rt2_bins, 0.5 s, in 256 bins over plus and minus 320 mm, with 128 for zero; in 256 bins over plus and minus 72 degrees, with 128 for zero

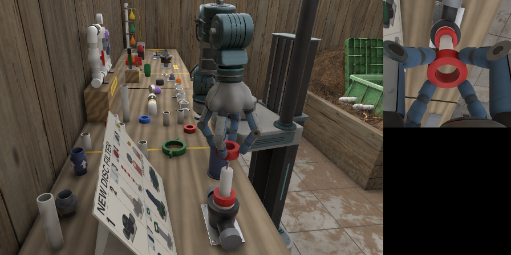R 349 446 247, -4 8 -100, -73 68 8, 53, tips 0 -35 157, 35 0 157, 0 37 157, -37 0 157. Base. Camera 629 946 558, -31 -85 -43, -94 33 4

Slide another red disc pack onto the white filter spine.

0 127 130 126 128 128 128 194 128 128 128 128 128 128 128 128 128 128 128 128 128 128 128
